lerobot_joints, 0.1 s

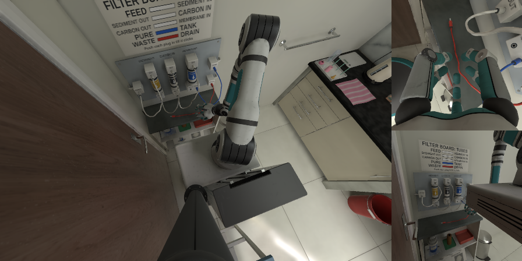R joints 28 53 135 -67 -49 103, 440 -6 163, 50 52 -69, 47 -84 -28, 41, tips 0 -28 147, 27 -9 147, 17 23 147, -17 23 146, -27 -9 146. Torso joints 893. Base. Camera -5 168 1013, 34 -11 -93, -31 -95 0
{"j1.pos": 28.4, "j2.pos": 52.7, "j3.pos": 135.4, "j4.pos": -67.1, "j5.pos": -49.0, "j6.pos": 102.5, "grip.pos": 26, "thumb_x.pos": 0.0, "thumb_y.pos": -28.4, "thumb_z.pos": 146.9, "index_x.pos": 26.9, "index_y.pos": -8.9, "index_z.pos": 146.7, "middle_x.pos": 16.7, "middle_y.pos": 22.9, "middle_z.pos": 146.7, "ring_x.pos": -16.7, "ring_y.pos": 23.0, "ring_z.pos": 146.4, "little_x.pos": -26.8, "little_y.pos": -9.0, "little_z.pos": 146.4, "t1.pos": 893.2, "forward.pos": 0.0, "left.pos": 0.0, "turn_left.pos": 0.0}

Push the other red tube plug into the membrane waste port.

{"j1.pos": 23.1, "j2.pos": 60.0, "j3.pos": 131.1, "j4.pos": -63.7, "j5.pos": -49.9, "j6.pos": 98.7, "grip.pos": 26, "thumb_x.pos": 0.0, "thumb_y.pos": -28.7, "thumb_z.pos": 147.1, "index_x.pos": 26.9, "index_y.pos": -8.9, "index_z.pos": 147.3, "middle_x.pos": 16.8, "middle_y.pos": 22.9, "middle_z.pos": 146.7, "ring_x.pos": -17.0, "ring_y.pos": 23.8, "ring_z.pos": 146.3, "little_x.pos": -26.7, "little_y.pos": -9.1, "little_z.pos": 146.4, "t1.pos": 893.2, "forward.pos": -0.1, "left.pos": 0.0, "turn_left.pos": 0.0}
